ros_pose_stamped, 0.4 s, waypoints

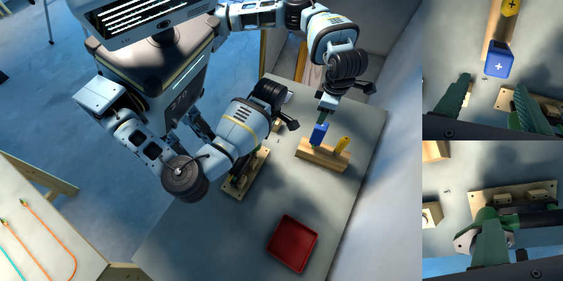R 439 -2 1016, 0 1 -100, 10 -99 -1, 0. L 572 152 1038, -1 0 -100, 7 -100 0, 57. Base. Camera 594 -385 1673, -40 35 -85, 82 56 -15
right_pose: {position: {x: 0.4392, y: -0.0024, z: 1.0157}, orientation: {x: -0.999, y: -0.051, z: 0.000, w: 0.005}}
right_gripper: {position: 0.0000}
left_pose: {position: {x: 0.5718, y: 0.1517, z: 1.0376}, orientation: {x: -0.999, y: -0.034, z: 0.003, w: 0.002}}
left_gripper: {position: 0.0568}
base: {forward: 0.0000, left: 0.0000, turn_left: 0.000}

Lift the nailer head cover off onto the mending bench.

right_pose: {position: {x: 0.4084, y: 0.0106, z: 1.0222}, orientation: {x: -0.999, y: -0.050, z: 0.000, w: 0.005}}
right_gripper: {position: 0.0400}
